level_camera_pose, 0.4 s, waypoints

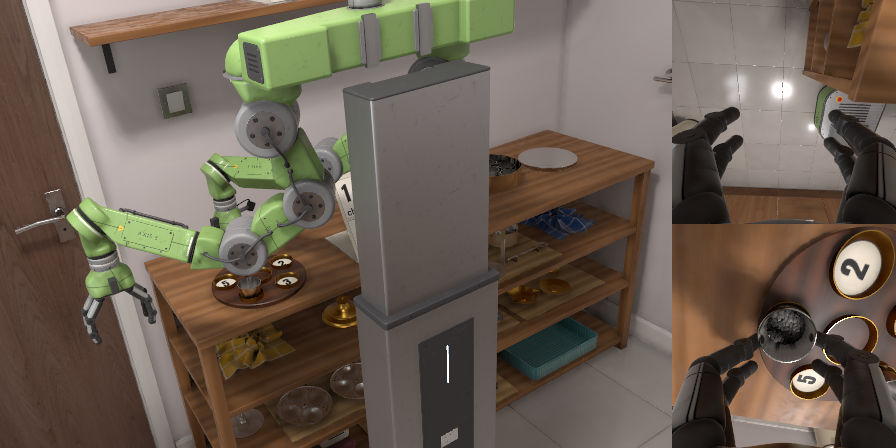R -356 831 1518, 1 100 -1, 72 -1 -69, 50, tips 18 -29 146, 18 37 148, -18 41 147, -18 -41 147. L -537 762 1129, 0 100 -1, 85 0 53, 99, tips 18 58 147, 18 -58 147, -18 -58 146, -18 58 146. Base. Camera 883, -4 45 89, 100 9 0
R411708630501600499572499431050t500500500i500500500m500500500r500500500 L366691532500600499585500553099t500500500i500500500m500500500r500500500 B500500500

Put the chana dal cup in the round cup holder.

R411708630501600499572499431035t500509498i500486498 L366691532500600499585500553100
